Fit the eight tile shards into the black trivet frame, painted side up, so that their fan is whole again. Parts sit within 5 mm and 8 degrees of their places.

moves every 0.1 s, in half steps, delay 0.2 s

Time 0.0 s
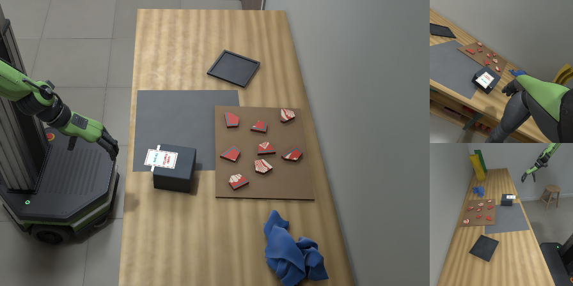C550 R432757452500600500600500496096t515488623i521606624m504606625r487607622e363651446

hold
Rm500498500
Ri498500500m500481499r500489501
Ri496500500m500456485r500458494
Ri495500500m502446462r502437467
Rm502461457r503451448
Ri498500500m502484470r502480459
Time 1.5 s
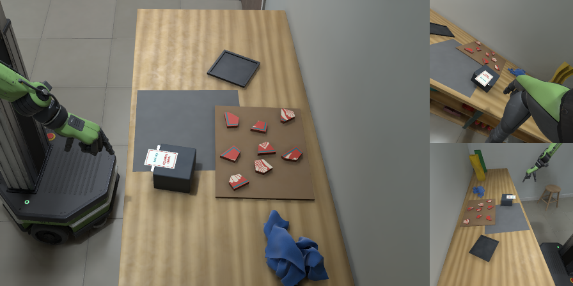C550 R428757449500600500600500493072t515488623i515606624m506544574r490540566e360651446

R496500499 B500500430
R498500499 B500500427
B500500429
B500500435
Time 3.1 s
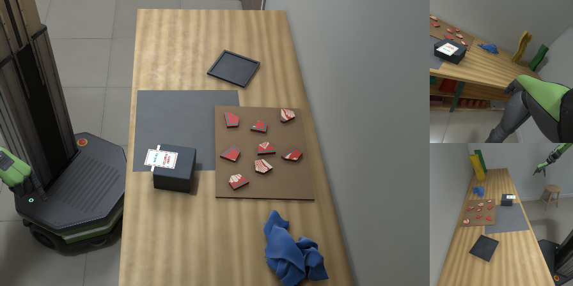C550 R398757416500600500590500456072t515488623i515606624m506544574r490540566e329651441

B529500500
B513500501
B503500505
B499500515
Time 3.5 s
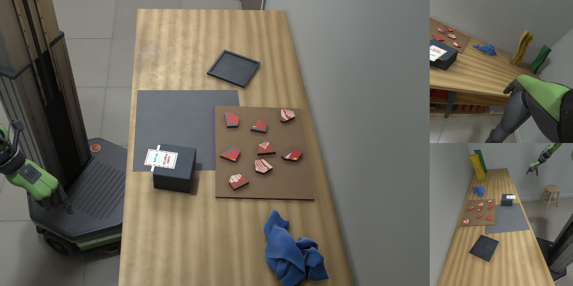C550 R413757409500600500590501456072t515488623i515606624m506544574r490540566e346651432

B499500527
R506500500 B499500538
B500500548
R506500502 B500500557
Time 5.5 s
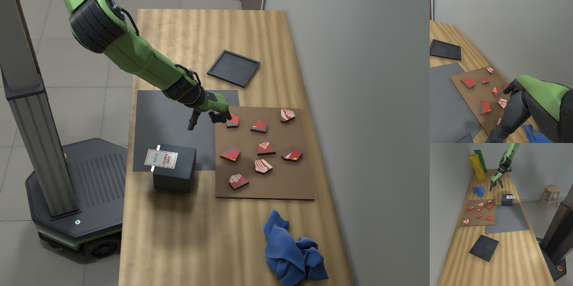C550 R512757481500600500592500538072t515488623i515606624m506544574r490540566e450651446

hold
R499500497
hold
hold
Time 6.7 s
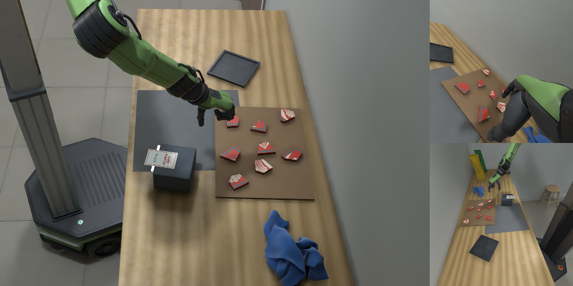C550 R515758483504600501595496530052t515501625i515592625m506544574r490540566e451656448

R507516477504536489500t500512499i500489499m500500498r500500498
R508518480503536490500t500503500i500497500m500499500r500500499
R510518480502538492500t500503500m500500501
R512520481504538493500m500500501r500500501
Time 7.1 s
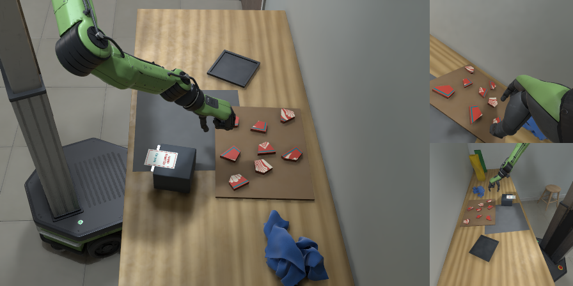C550 R517762478512599502599488502032t515514624i515578625m506544573r490540565e440667446

R514520481504538495500
R516520482504538495500
R518520483501538496500
R519520485503536499500
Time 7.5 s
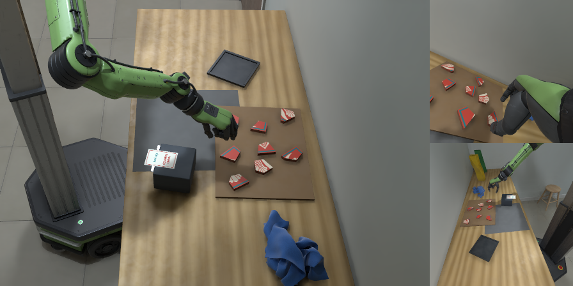C550 R519765474517599501596484479032t515514625i515579625m506544575r490540566e433681449

R519520485503538499500
R522518484503538499500
R522518484504538501500
R522516484504536501500
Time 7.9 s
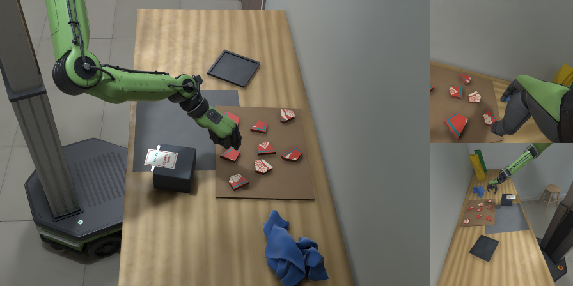C550 R523770470518598498585483450032t515514625i515579625m506544575r490540566e431693456

R522516484503538503500
R522514482503538503500
R520514483505538504500
R520514483505536504500
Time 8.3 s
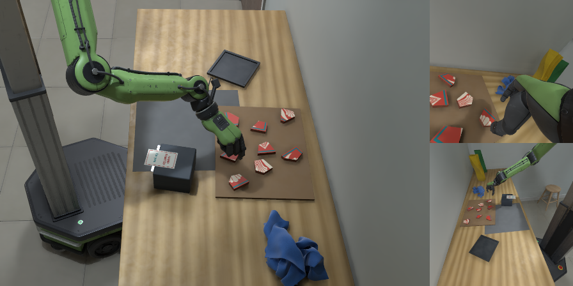C550 R527774467515599496569486429032t515514625i515579625m506544575r490540566e435703465

R519514485505536506500
R517512484505536506500
R515510486505536504500
R512508487505530504500
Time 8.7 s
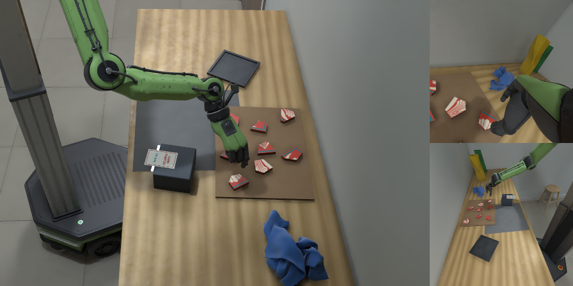C550 R531777464512599496551491415032t515514625i515579625m506544575r490540566e442708474

R509506490503524503500
R507502492503516503500
R504500495501512503500
hold
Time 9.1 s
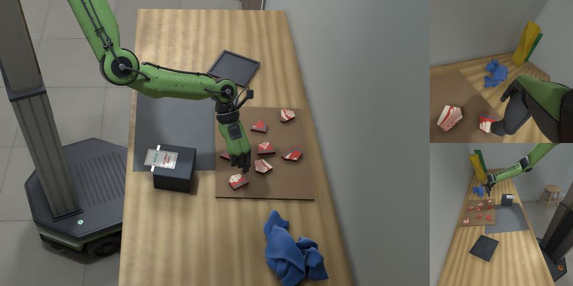C550 R534780462508600498530496405032t515514625i515579625m506544575r490540566e450710481

R500500500
hold
hold
R500504500
R500516500e500518500
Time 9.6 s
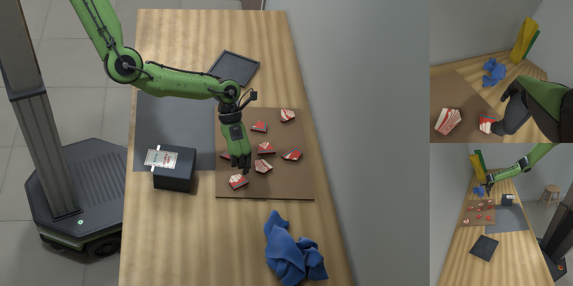C550 R534780461507600498526497404032t515514625i515579625m506544575r490540566e453709482

R500534500e500536500
R500550500e501548503
R502552501e501548503
R501548503e501548503
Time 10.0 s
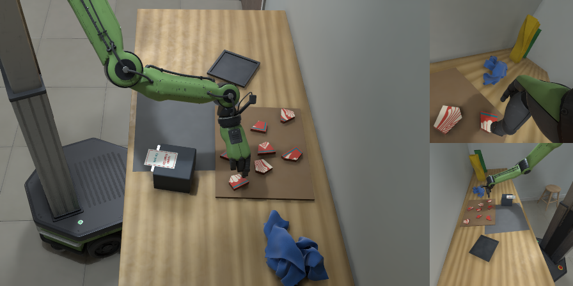C550 R534785461507600498527497404032t515514625i515579625m506544575r490540566e452713482

R499536502e499540497
Re499522497
hold
R500498500
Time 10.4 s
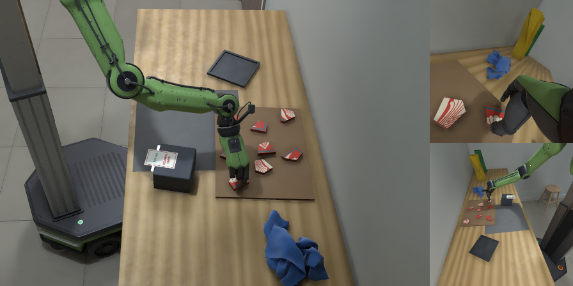C550 R534794461507600498527497404032t515514625i515579625m506544575r490540566e453723482

hold
hold
R498516499500488500500
R496528501500476500500
R496532501501480503500
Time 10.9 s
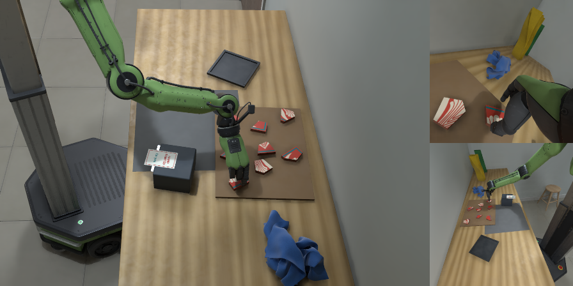C550 R534794461507600498527496404032t515514625i515579625m506544575r490540566e452723482

R498526499
R502518501502500501500
R502512501501502503500
R500506500
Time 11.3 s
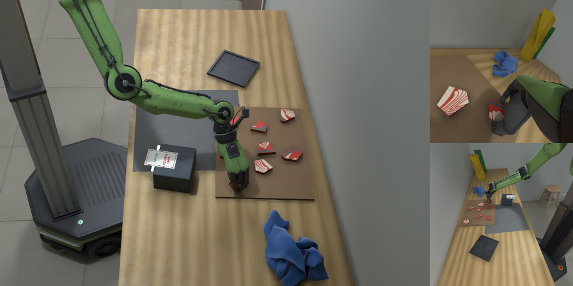C550 R533799461506600500538498407032t515514625i515579625m506544575r490540566e451724483

hold
R498500499
Rt500505500i500496500
Ri500495500
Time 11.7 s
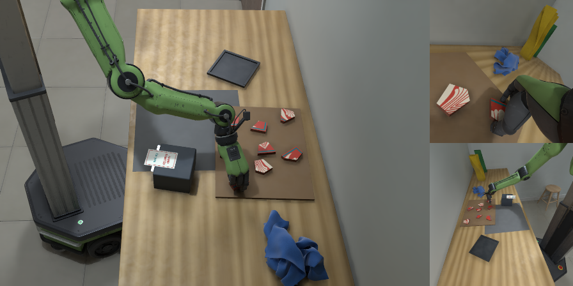C550 R533801461505600501537499407032t515514625i515579625m506544575r490540566e452724484

Rt500505500i500495500
Rt500504500i500495500
Rt499500500i500495500
Rt500503499i500497499
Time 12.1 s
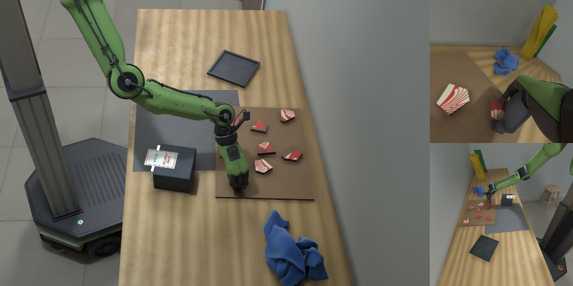C550 R533801461505600501537499407026t515519625i515575626m506543574r490540566e452724484

Rt500505499i500496499m500500497r500500498
R499496502499498497500t501507499r500500497
R499490502i500496500m500500497r500500497
R500480500497500497500m500500497r500500497
R500474500t500504499i500495499r500501498
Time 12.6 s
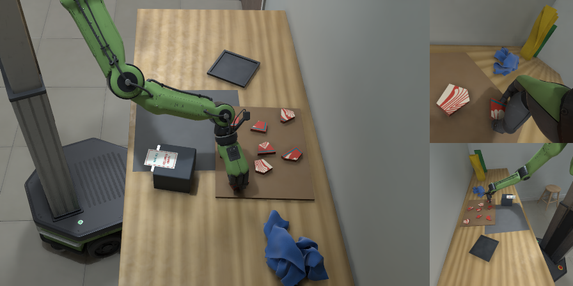C550 R533801461506600501537498407025t515519624i515574625m506544572r490540564e452725484

R499470502496500499500
R499470502496500501500
R499478502
R500492500
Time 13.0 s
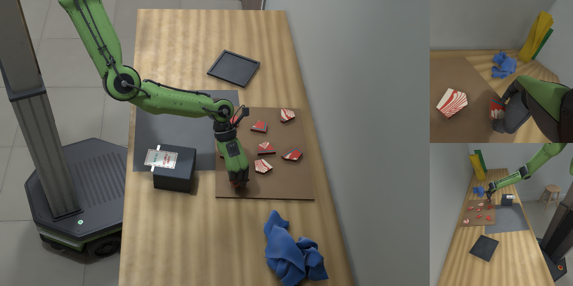C550 R533796461507600498537496407024t515519624i515574625m506544569r490541561e450724481

hold
R500500500500500500500
B500500501
B500500506
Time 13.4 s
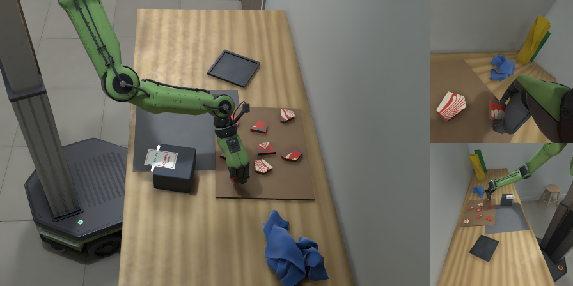C550 R533793461507600497537494407024t515519624i515573625m506544569r490541561e450723480

B500500517
B500500530
R503500503 B500500542
B500500553
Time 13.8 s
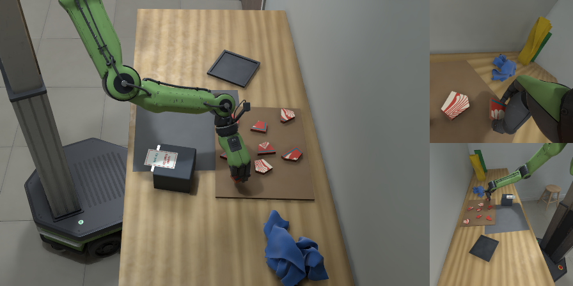C550 R535793464507600497539495408024t515519624i515573625m506544569r490541561e451723481

R501498504 B500500562
B500500570
R499498502 B500500575
B500500579
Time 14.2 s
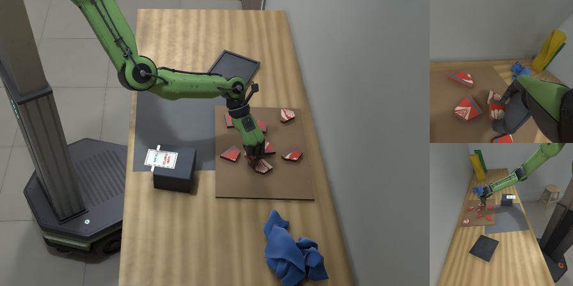C550 R547794487507600498552495415024t515519624i515573625m506544569r490541561e461723492

B500500582
R499500502500498500500 B500500582
B500500581
B500500576
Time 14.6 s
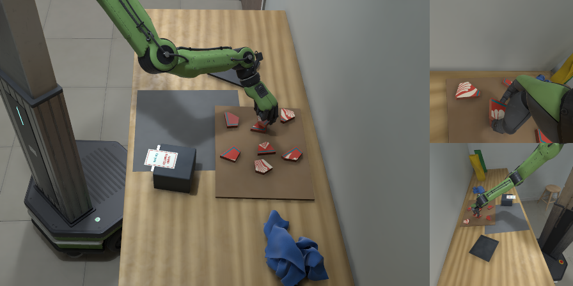C550 R558793525507600500569495428024t515519624i515573625m506544569r490541561e474723511

B500500570
Rt499505500m500500499r500500499 B500500562
B500500554
R501498498 B500500543
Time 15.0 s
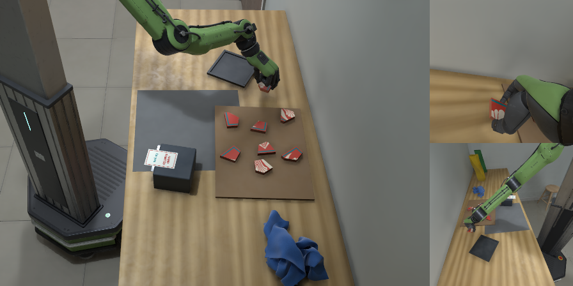C550 R561794565507600501584495446024t515519624i515573625m506544569r490541561e481723532

B500500531
R499500497 B500500518
R499500497500502500500
R499500496
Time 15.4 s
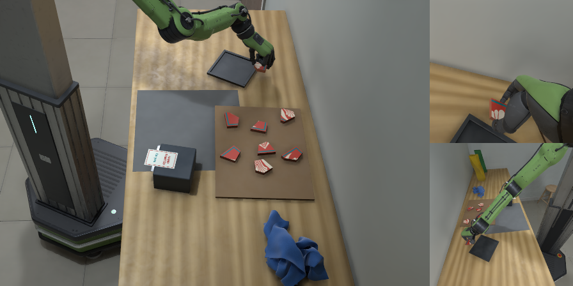C550 R558793588507600502590495457024t514519624i515573625m506544568r490541560e483723545

R501500498
hold
hold
R491492501500504500500
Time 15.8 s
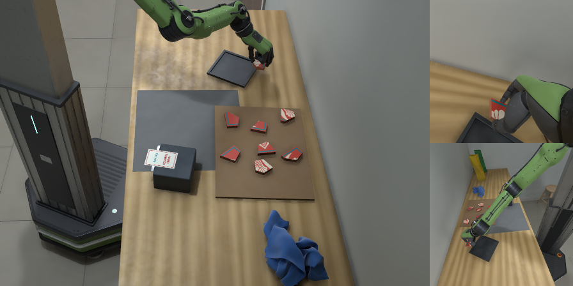C550 R558793589507600502590495458024t514519624i515573625m506544568r490541560e484723546

R483484501500508500500
R473474500498512499500
R466472502498516499500
R460482500499518502500
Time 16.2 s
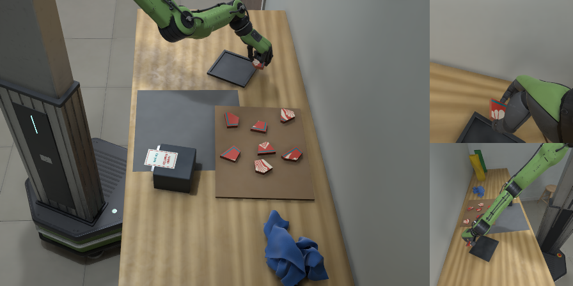C550 R556792589507600502589494455024t514519625i515573625m506544568r490541560e483723545

R459498498501518503500
R468510496501514503500
R478514495501510503500
hold
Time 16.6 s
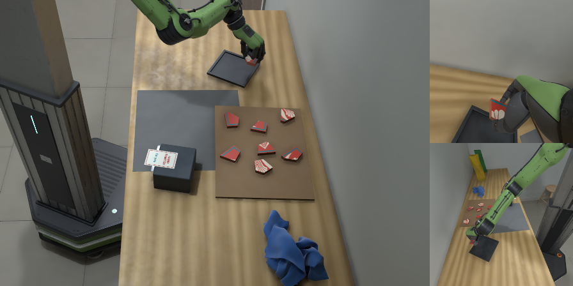C550 R550788589507600501584494446024t514519625i515573625m506544568r490541560e482724543

R496504499
hold
hold
hold
R499502502
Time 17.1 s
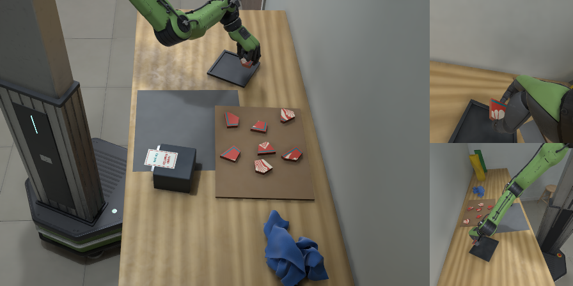C550 R546790588506600501581496441024t514519625i515573625m506544568r490541560e481725543

R499510502e499510502
R500520500e500522500
R500526500e500528500
R500520500e499522502
hold
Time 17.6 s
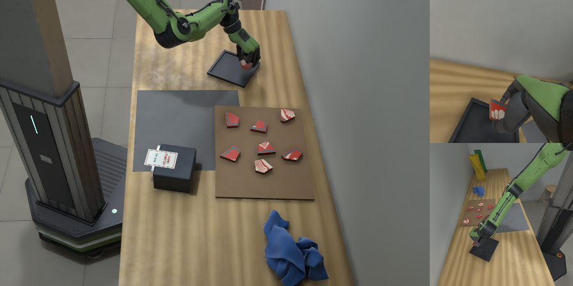C550 R546793588506600501581496441024t514519625i515573625m506544568r490541560e481727543

hold
hold
hold
hold
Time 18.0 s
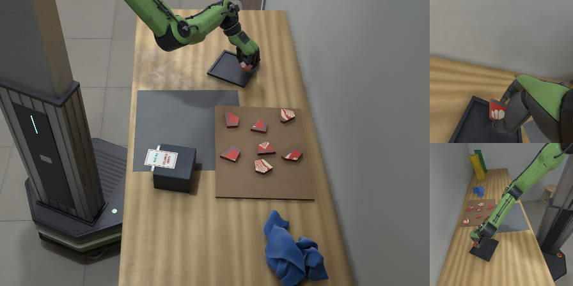C550 R546795588506600501581496441024t514519625i515573625m506544568r490541560e481730543

R498504499
R496506499499502502500t502505499
R494508498
R497508501502500501500
R499512502
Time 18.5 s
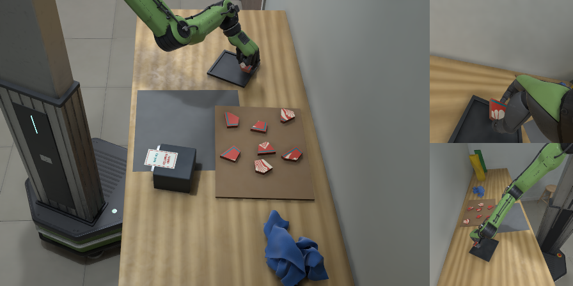C550 R545796588505600501580496441024t514519624i515573625m506544568r490541560e480730543

R500514500501500503500t499505500
R500514500501500503500
R500512500
R499508502
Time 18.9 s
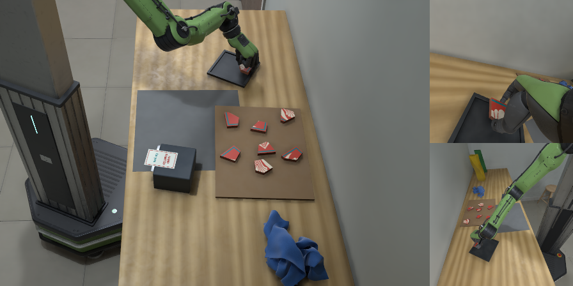C550 R545798588504600502580498441024t516519624i515574625m506544568r490541560e480731544

R500504500
R498502499
hold
hold
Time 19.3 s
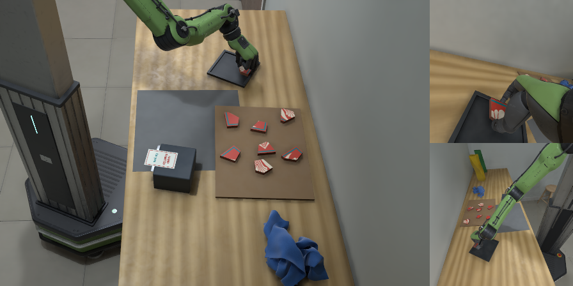C550 R545800588504600503580499441024t515519625i515574625m506544568r490541560e479731545

hold
Rt500502500i500498500
Rt500499500i500499500
Rt500499500i500502500
Rt500498500i500503500
hold
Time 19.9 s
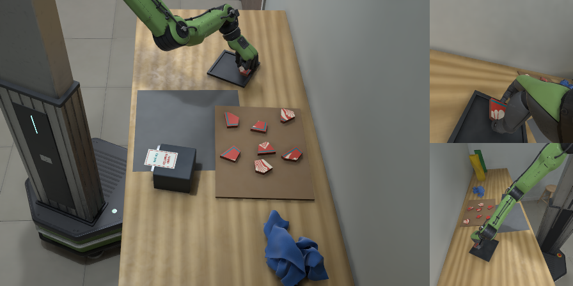C550 R545800588504600503580499441026t515518625i515574625m506544568r490541560e479731545

Ri500501500
R500498500m500500503r500499503
R500494500m500500504r500499504
R499486502m500500504r500499504
R499478502499500497500m500500503
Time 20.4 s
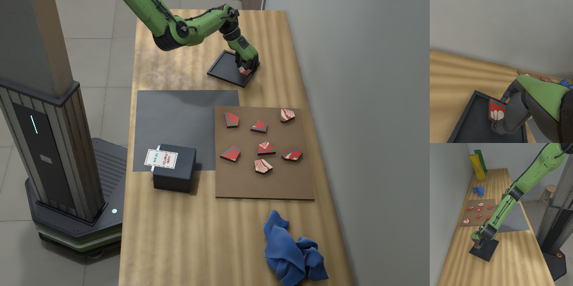C550 R545800588504600503580499441028t514517625i515577625m506543569r490541561e479731545

R499472502497500497500r500500502
R500468500
R500474500496500499500
R500486500498500499500
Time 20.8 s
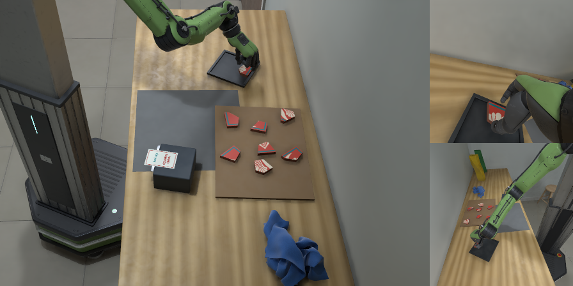C550 R545796588505600501580497441028t514517625i515577625m506543573r490540565e480730544

hold
hold
hold
R502488488499498496500i500501500m500500501
R504476472499498489500
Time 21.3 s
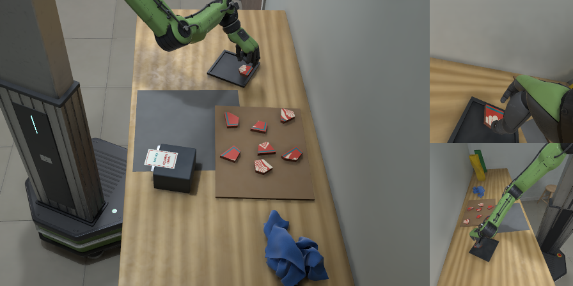C550 R545793588506600500580495441028t515517625i515577625m506543574r490540566e481730543

R510464453499496483500
R514462435498494479500
R516468415499492477500
R516478400499490477500
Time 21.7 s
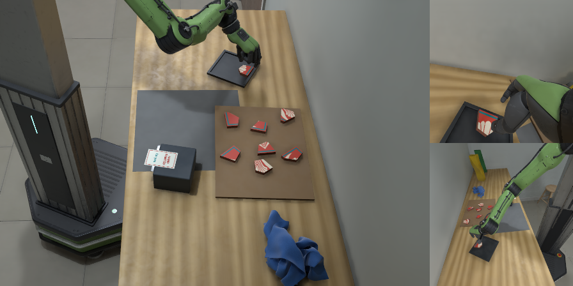C550 R546789583513599499581489442029t515517625i515577625m506543574r490540566e482727536

R516488394500490479500
R517494392503492484500
R519500391504492489500
R519504391502492494500
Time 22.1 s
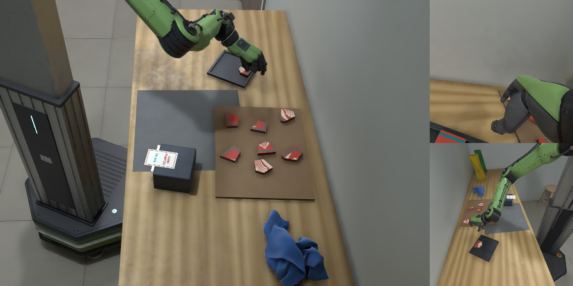C550 R550784567528596499581476447029t515517625i515577625m506543574r490540566e487712517

R519506391503494499500
R519508393505496504500
R515516398507496511500
R512524407507496517500
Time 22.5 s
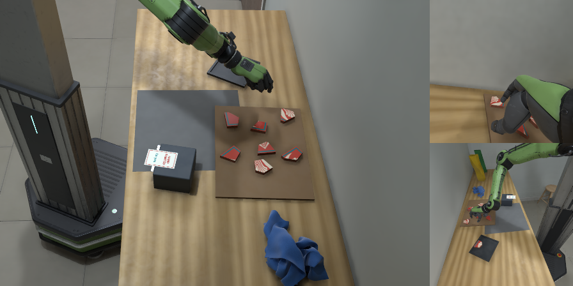C550 R554784544534594504583472451029t515517625i515578625m506543574r490540566e493692508

R504530426510496522500
R496532444512494523500
R491530462512494521500
R491522476512494516500
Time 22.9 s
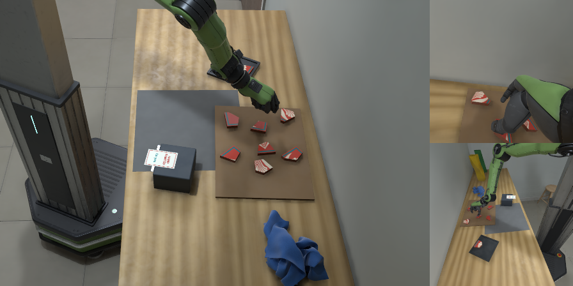C550 R557788523524596511587484453029t515517625i515578625m506543574r490540566e496682508

R492514487509496511500
R494508492506498506500
hold
hold
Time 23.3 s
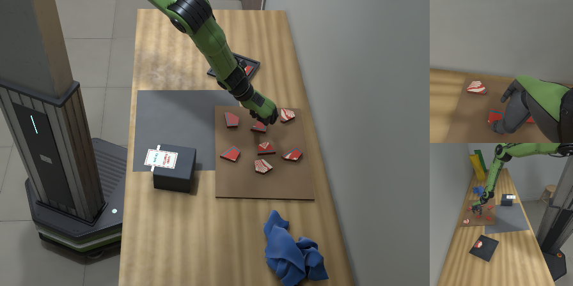C550 R555793518511597520590499456029t515517625i515578625m506543574r490540566e494684505

R498500499
hold
hold
R498512499
R499526497503500499500
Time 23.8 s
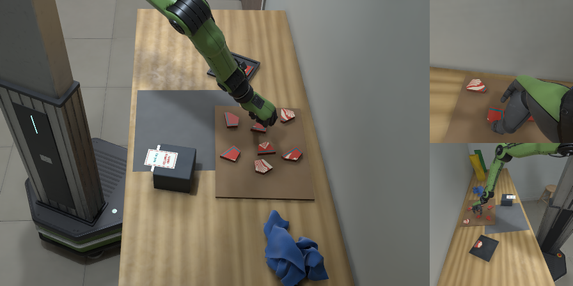C550 R555794517510597521590500456029t515517625i515578625m506543574r490540566e493684505

R499532497505500497500
R500528500
R499520502
R499512502
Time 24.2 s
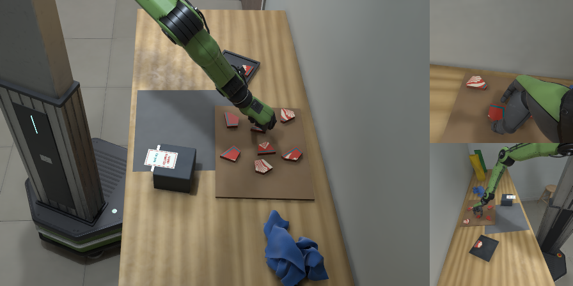C550 R554799517511597523590500456029t515517625i515578625m506543574r490540566e489691503

hold
R500502500
hold
Rt500506499i500495500
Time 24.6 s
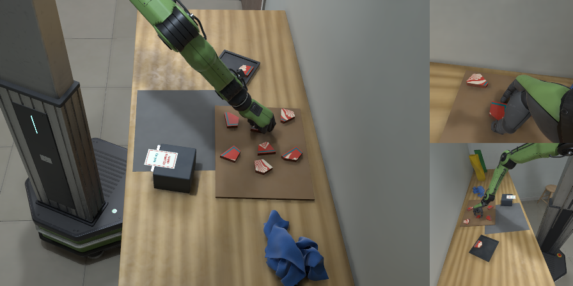C550 R554801517512597523590500456029t515517625i515578625m506543574r490540566e486695502

hold
Rt500506500i500495500
Rt500499500i501500500
Rt501503499i501496499m500500498r500500499
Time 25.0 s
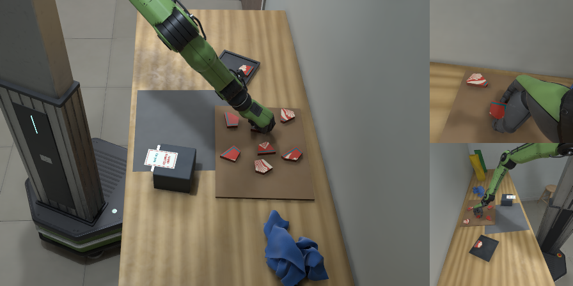C550 R554801517512597523590500456023t515521624i515574625m506543574r490540566e486696502

Rm500500497r500500497
R500498500t501504500m500500497
R499492502t500504500m500500497r500500497
R500484500i500497500m500500497r500501498
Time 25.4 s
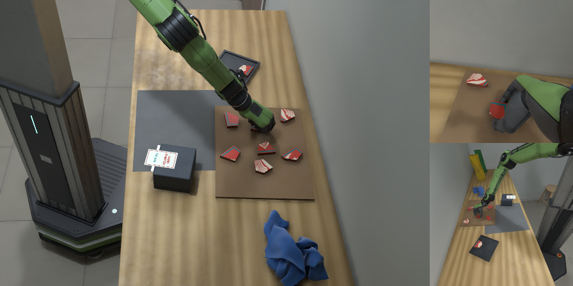C550 R554801517512597523590500456023t515521624i516573625m506543573r490540565e486696502

R500478500497500501500r500501498
R500472500
R499468502495500503500
R499472502
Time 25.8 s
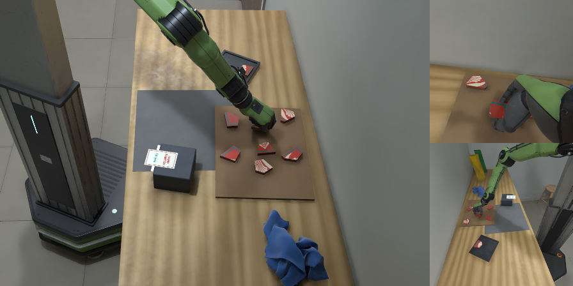C550 R555798517511597523590500456022t515521624i515574625m506543569r490541562e488692502

hold
R498496499
hold
hold
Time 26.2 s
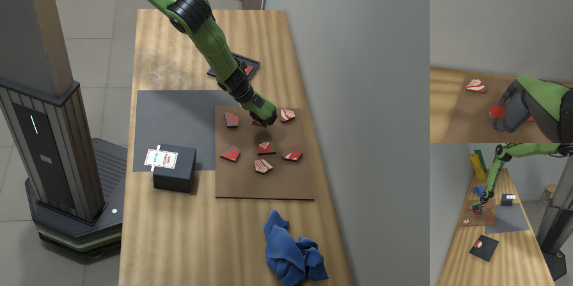C550 R555794517510597520590500456022t515521624i515574625m506543569r490541561e494684505

R500494500e498496499
R500484500e500486500
R498476499e500478500
R498478499e500480500
